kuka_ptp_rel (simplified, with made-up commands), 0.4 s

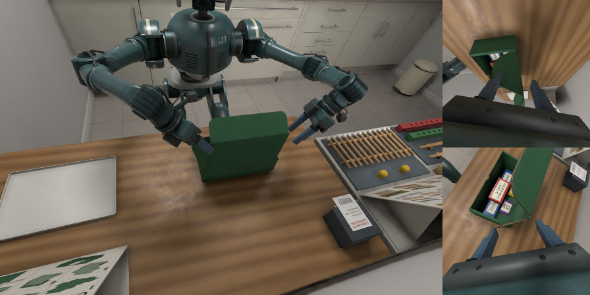R joints 102 36 -89 70 -56 81 -93, 561 -126 216, 1 57 -82, 78 51 36, 79. L joints 90 38 -66 64 110 -96 -80, 567 199 207, -2 -55 -84, 94 -30 18, 61. Torso joints 244. Base. Camera 957 -220 712, -59 25 -77, 27 96 10

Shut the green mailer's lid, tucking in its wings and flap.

R: PTP_REL {A1 0.51, A2 -2.69, A3 -0.79, A4 2.84, A5 -0.46, A6 -3.36, A7 4.44}
R: GRIP(72.5)
L: PTP_REL {A1 -0.06, A2 1.23, A3 -2.74, A4 9.67, A5 0.90, A6 6.62, A7 6.21}
L: GRIP(56.2)
SET_torso({t1 1.5})
